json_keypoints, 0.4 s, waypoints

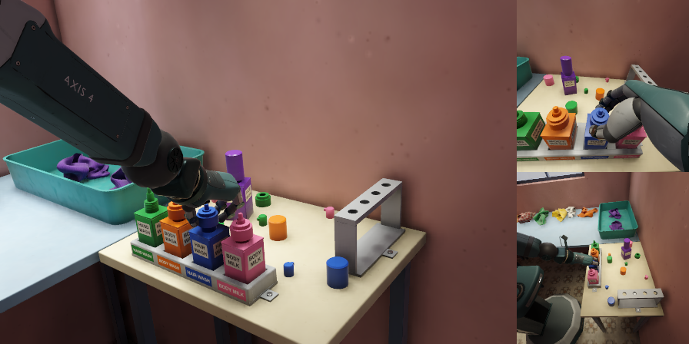R 508 152 917, 20 51 -84, 93 -37 0, 30, tips 15 24 124, 24 68 126, 7 70 125. Base. Camera 7 -395 1269, 71 61 -35, 63 -78 -7
{"arm": {"points": [484.3, 91.4, 1017.9, 485.1, 161.6, 917.5, 531.2, 143.4, 917.4], "thumb": [14.8, 24.2, 123.9], "index": [24.0, 67.6, 125.9], "middle": [6.7, 69.8, 124.9]}, "base": [0.0, 0.0, 0.000]}

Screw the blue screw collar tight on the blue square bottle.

{"arm": {"points": [499.9, 112.9, 1030.1, 481.3, 159.4, 917.5, 536.4, 149.9, 918.4], "thumb": [14.7, 20.2, 124.3], "index": [23.8, 71.8, 126.0], "middle": [6.7, 73.8, 124.9]}, "base": [-0.3, 0.0, 0.000]}
